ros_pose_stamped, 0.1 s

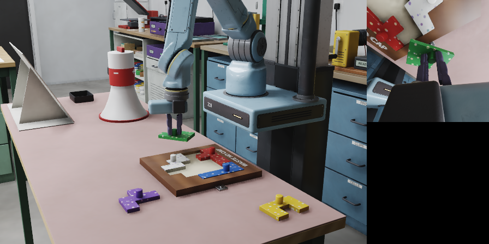R 462 239 81, 1 1 -100, 95 -31 1, 14. Base. Camera 963 1261 446, -43 -85 -29, -89 46 -1
pose: {position: {x: 0.4618, y: 0.2388, z: 0.0811}, orientation: {x: -0.808, y: -0.589, z: -0.005, w: 0.000}}
gripper: {position: 0.0144}
base: {forward: 0.0000, left: 0.0000, turn_left: 0.000}

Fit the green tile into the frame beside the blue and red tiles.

pose: {position: {x: 0.4550, y: 0.2956, z: 0.0811}, orientation: {x: -0.700, y: -0.714, z: -0.004, w: 0.001}}
gripper: {position: 0.0000}
base: {forward: 0.0000, left: -0.0001, turn_left: 0.000}
